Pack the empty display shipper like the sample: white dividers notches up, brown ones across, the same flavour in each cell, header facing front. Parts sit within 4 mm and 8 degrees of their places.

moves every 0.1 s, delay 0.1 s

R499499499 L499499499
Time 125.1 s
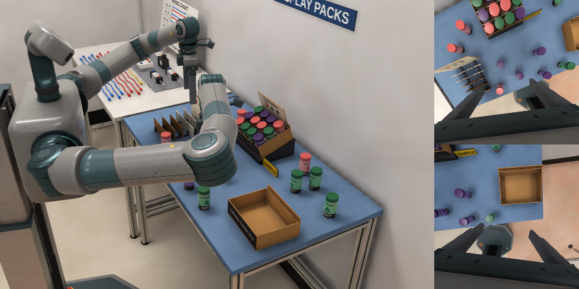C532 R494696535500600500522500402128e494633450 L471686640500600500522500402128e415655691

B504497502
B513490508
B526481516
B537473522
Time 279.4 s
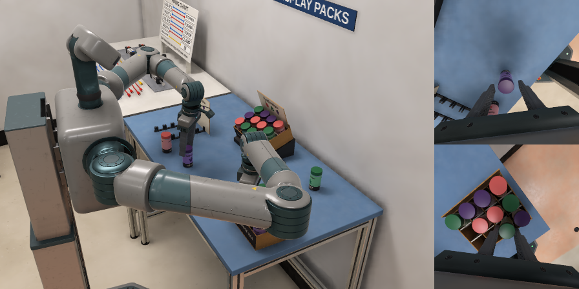C532 R525737522500600500466500406041e537662438 L466738621487599505467500406066e424666685

hold
hold
R499500499500500500514 L499499499500500500467
R499500499500500500508
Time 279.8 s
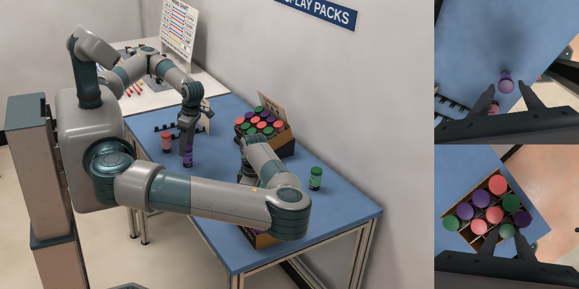C532 R525738522500600500466500406041e537662438 L466738621487599505467500406041e424666685

hold
hold
hold
hold
L500499500500500500490
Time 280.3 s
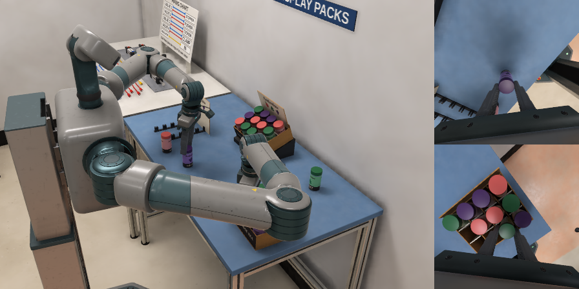C532 R525738522500600500466500406049e537662438 L466738621486599505467500406041e424666685

hold
hold
L499499499
hold
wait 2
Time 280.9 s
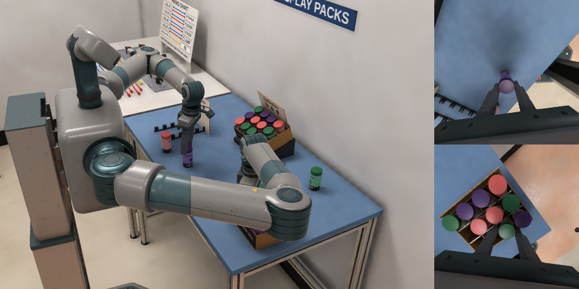C532 R525738522500600500466500406049e537662438 L466738621486599505467500406041e424666685

hold
R499491500 L499489499
R499482500 L499477499
R500470500 L500459499
R502465500 L501445498
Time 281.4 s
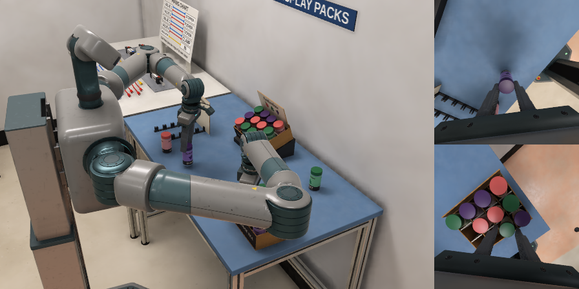C532 R525733522500600500466500406049e537660438 L467731621487599505467500406041e423663685

R516466504 L507440490e516469495
R532474510499500499517 L515445480e532469488
R548484515499500498500 L527463466e550474480
R557493518499500497500 L537481456
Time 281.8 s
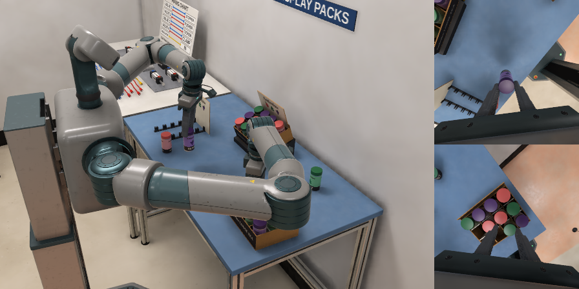C532 R534723525501600500466500406049e537654441 L471712615487599505467500406041e432653682

R561498519499500496500 L541494450
R562499519499500496500 L543498447
R561499520499500496500 L542499447e562498459
R560499520499499496500 L542499447e557495457
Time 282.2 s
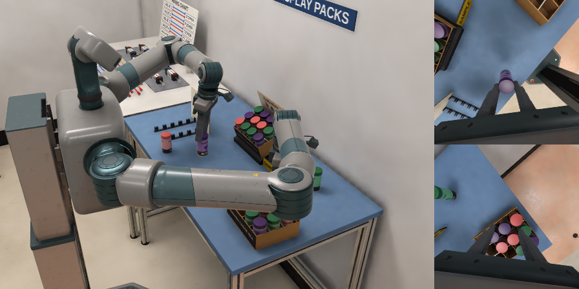C532 R556723532504600498466499406066e539655450 L486711598486599505467500406041e456650669

R561499520499499495500 L543499447
R561500520499500495500 L543500448
R561500520499500495500 L543500448
R560500520499500495500 L543500448
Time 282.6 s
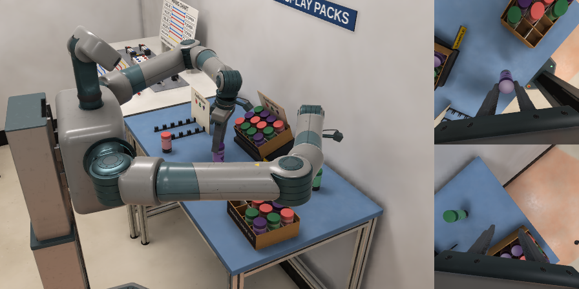C532 R581723540508600496467499406066e541655463 L504711577485599505467500406041e474649652

R558499519499500495500 L543500448
R553499518500500495500 L542500448e536498445
R541499514500500496500 L541500450
R527499509 L538500454
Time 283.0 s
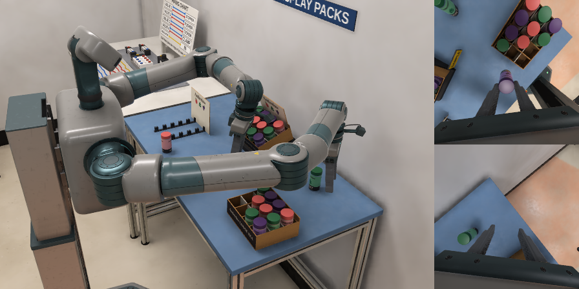C532 R598723546511599496467500406066e541655478 L519711559485599505467500406041e488649633

R514499505 L530499464
L520499476
L510499488
hold
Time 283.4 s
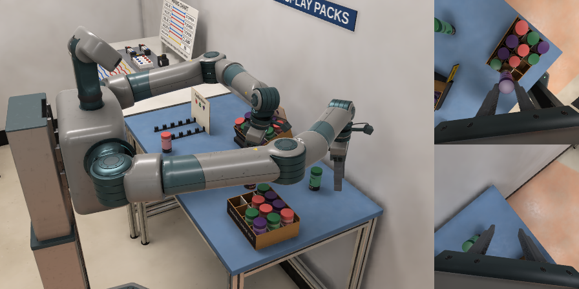C532 R601723547512599496467500406066e540656482 L526711550486599505467500406041e493649621

hold
hold
L499499501
hold
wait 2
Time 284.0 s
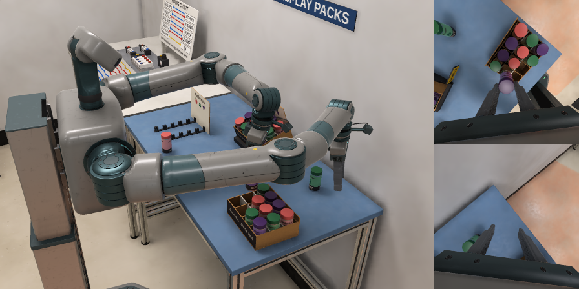C532 R601723547512599496467500406066e540656482 L526711550486599505467500406041e493649621

hold
R497498501 L498499502
hold
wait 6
L498508499
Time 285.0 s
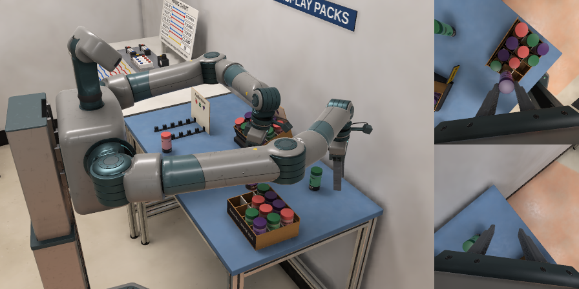C532 R601722547512599496467500406066e540655482 L526711551486599505467500406041e493649621

L498517499
L498528499
L499532500
L499534500
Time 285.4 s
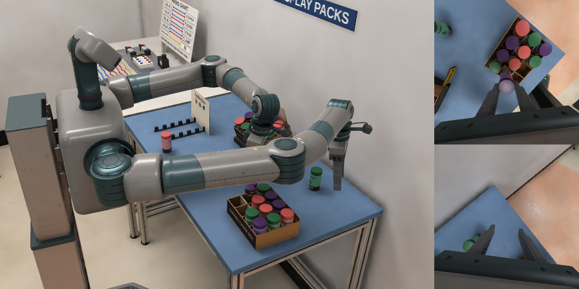C532 R601722547512599496467500406066e540655482 L526720550486599505467500406041e493654621

L499534500500500499500
L498534500
L498533500
L499525500
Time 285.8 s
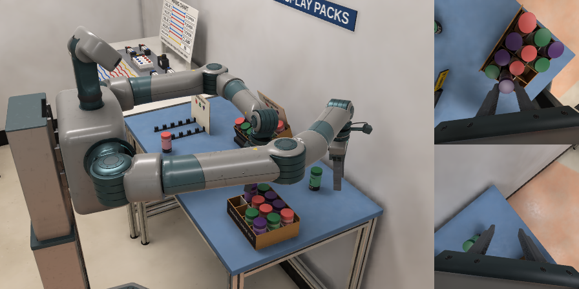C532 R601722547512599496467500406066e540655482 L526732550487599505467500406041e494661621

L499517500
L499507500
L499503500500500500514
L498500500500500500508
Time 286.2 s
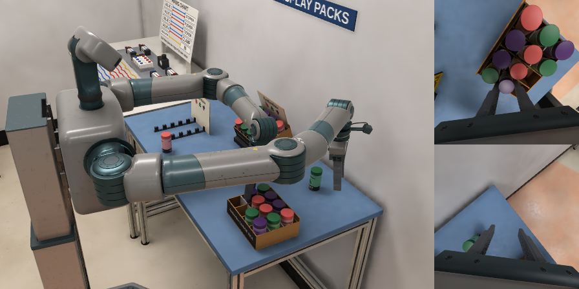C532 R601722547512599496467500406066e540655482 L526737550487599505467500406055e494664621

hold
hold
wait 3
L499491501
R498499501 L499481501
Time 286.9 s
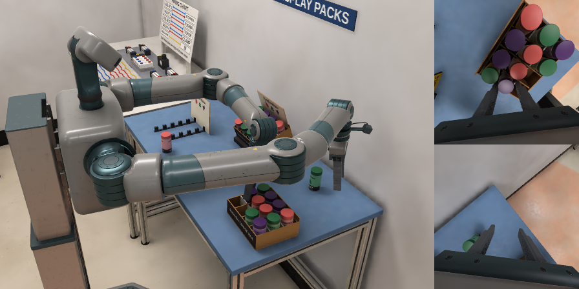C532 R601723547512599496467500406066e540655482 L526735550487599505467500406049e494664621

R496499508 L498469502
R492500517 L494463506
R487501532 L482470520500499500500
R482502546499500499500 L470481534500497500517e481487539
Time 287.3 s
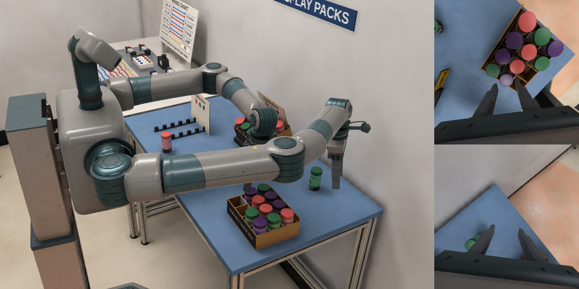C532 R599723552512599496467500406066e540656486 L524725552487599505467500406049e492658624

R479502555 L460492546500496500500
R478503558 L457497550500496500500
R479502554 L456499550500496501500
R481502548 L456500548500496501500
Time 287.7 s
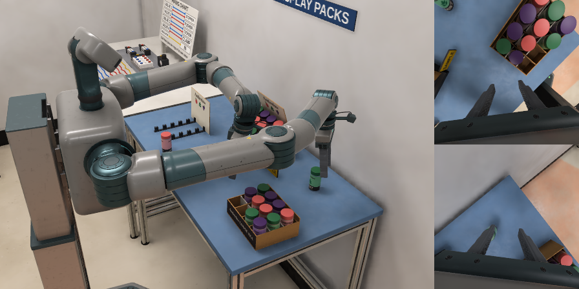C532 R591724574513599495466499406066e535657504 L508724571488599504472500404066e482656643

R485501536 L456500548500496501500
R490501524 L457500548500496501500e457502548
R494500512 L457500549500497501500e453502547
L457500548500497501500e450501544
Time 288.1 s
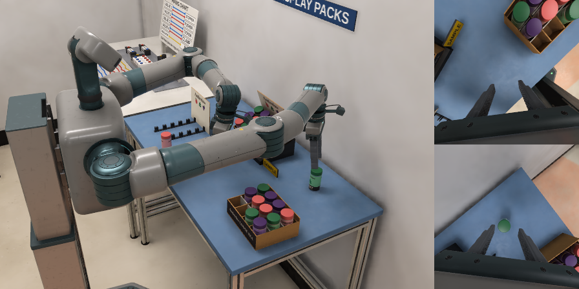C532 R588725583513599495466499406066e531657515 L495724586488599503476500403066e467656660

L456501548501496501500e447503542
L457500548501496501500e443502540
L457499548501496501500e439502538
L457500548500496501500e435502534
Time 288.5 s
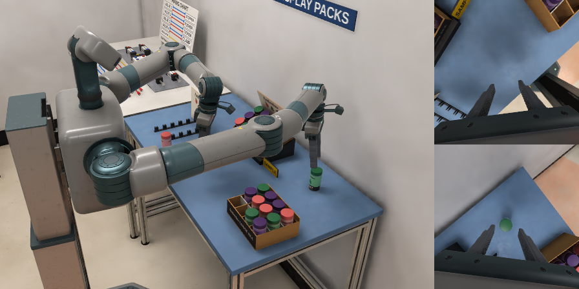C532 R588725583513599495466500406066e531657516 L480724604487599502480500402066e446657675

L457500548500496501500
L457500548500496501500
L458499547501496501500
L458499547501496501500
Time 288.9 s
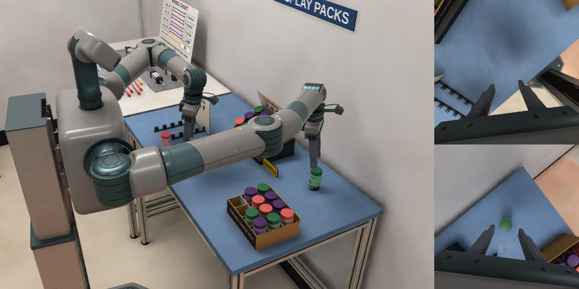C532 R588725583513599495466500406066e531658515 L465724621487599501485499401066e420658686

L458499548501497501500
L457500547501497500500e422501507
L459500545501497500500
L463499541501496500500
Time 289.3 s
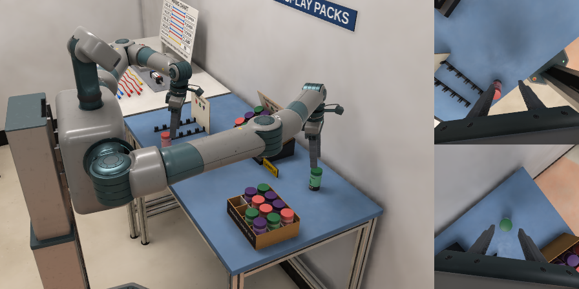C532 R588725583513599495466500406066e531657515 L449725640487599501490500401066e392659689

L471499531
L480499521
L490499511
hold
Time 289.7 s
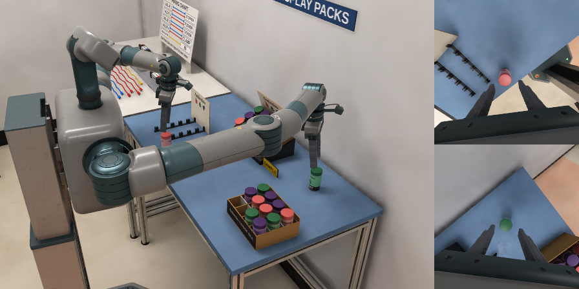C532 R588725583513599495466500406066e531658516 L443725648487599501491500400066e377660688

hold
hold
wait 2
R500499497 L500499498
L500499497
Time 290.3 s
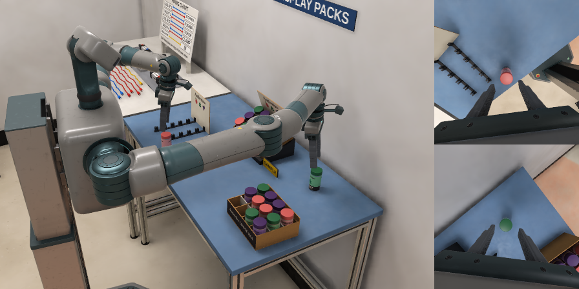C532 R588725583513599495467500406066e531658516 L443725648486599501492500400066e377660688

R500499497
hold
hold
hold
R500505499
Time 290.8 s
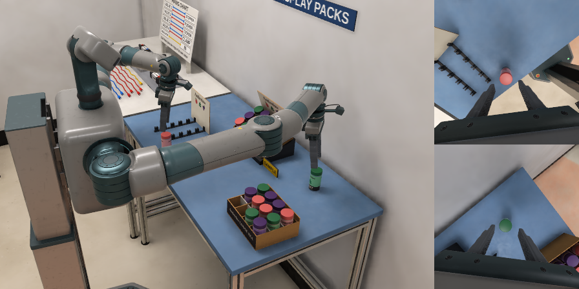C532 R588725583513599495466500406066e531658515 L443725648486599501492500400066e378660688

R502513499
R502525499
R502531499
R500528499
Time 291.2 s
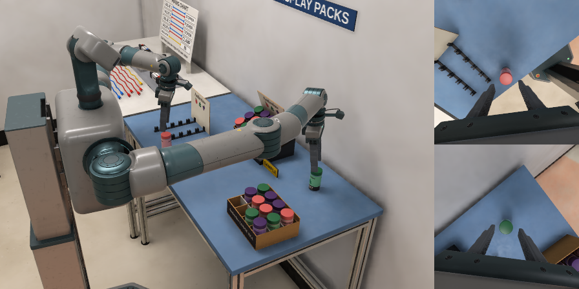C532 R589732583513599495466500406066e530662517 L443725648486599501492500400066e378660688

R500520498
R499510498
hold
hold
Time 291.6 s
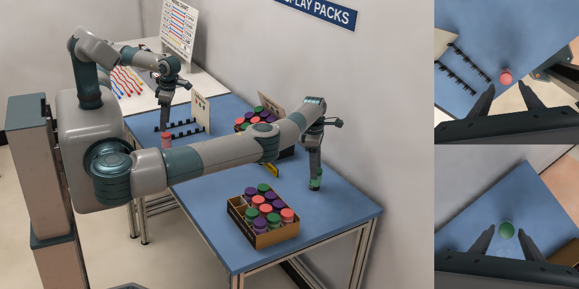C532 R590738583513599495466500406066e530665518 L443725648486599501492500400066e378660688

R498499499500500500467
hold
hold
R499499498
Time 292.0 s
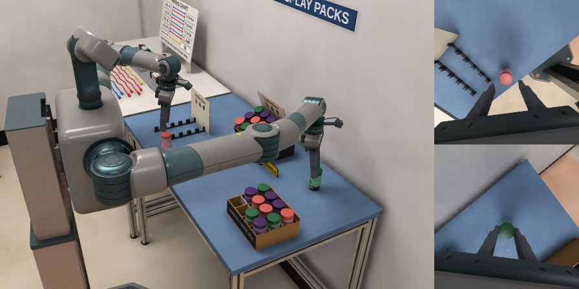C532 R590738583513599495467499406041e529665518 L443725648486599501492500400066e378660688

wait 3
R499490498
R499479498
R499460498
R497447498
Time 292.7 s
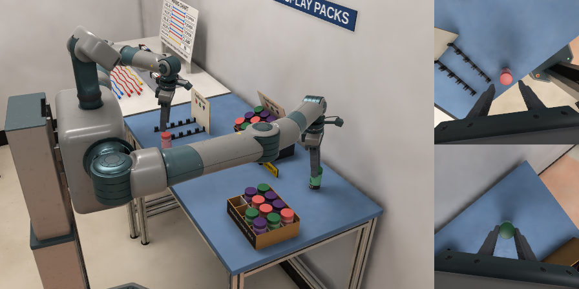C532 R590734583513599495466500406041e530662517 L443725648486599501492500400066e378660688

R491440493
R484444488
R474460480
R465477473
